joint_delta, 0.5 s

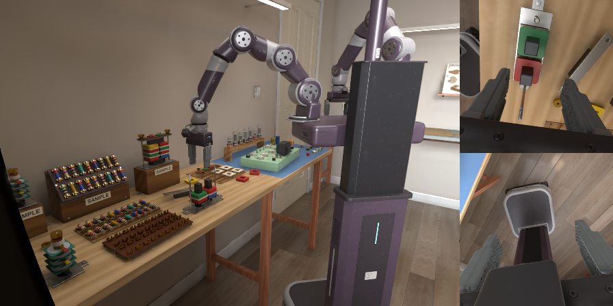R joints -17 2 24 119 0 35 17, 334 -102 303, 0 0 -100, 0 -100 0, 94. L joints 91 40 17 96 0 27 -136, 53 602 176, 0 1 -100, 71 70 1, 64. Torso joints 819. Base. Camera -1019 647 498, 96 -15 -26, -15 -99 0

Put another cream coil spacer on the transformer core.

R500500500500501500499500 L332450543577506435662500 B500500500
